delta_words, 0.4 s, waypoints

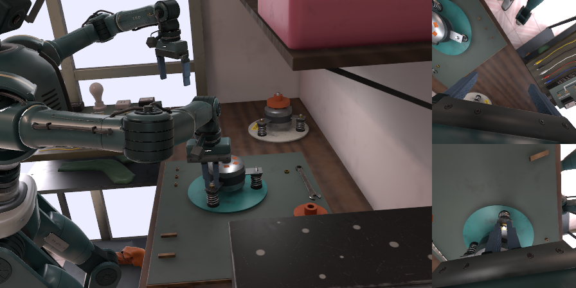R -47 563 930, 1 100 0, -100 1 4, 13. L -156 373 1264, 0 100 0, -69 0 73, 110. Base. Camera 1455, -3 44 90, 100 6 0

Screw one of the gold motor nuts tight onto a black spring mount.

R down 1 tipnear 1 ccw 19 open 15 L right 0 B500500500
